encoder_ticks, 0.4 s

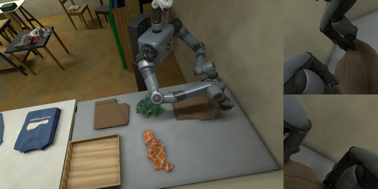R joints 42 44 -39 96 49 -61 18, 674 -133 135, 7 4 -100, 87 48 8, 3, tips 16 29 123, 24 49 124, 6 49 125, -13 47 121. L joints 49 22 -56 101 15 -87 67, 593 -42 137, 8 0 -100, -99 6 -8, 0, tips 17 -43 124, 25 -59 125, 6 -60 126, -13 -51 122. Torso joints 648. Base. Camera 525 -780 999, -39 41 -82, 82 57 -10
2530,2545,1607,3146,2601,1351,2254,3,16,29,123,24,49,124,6,49,125,-13,47,121,2603,2303,1406,3198,2221,1055,2810,0,17,-43,124,25,-59,125,6,-60,126,-13,-51,122,648,0,0,2048

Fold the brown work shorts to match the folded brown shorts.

2467,2627,1651,3255,2628,1357,2264,0,21,67,107,22,27,113,6,37,118,-12,47,121,2610,2271,1382,3241,2181,995,2846,0,23,-78,104,23,-37,115,6,-46,119,-13,-50,121,647,0,0,2048
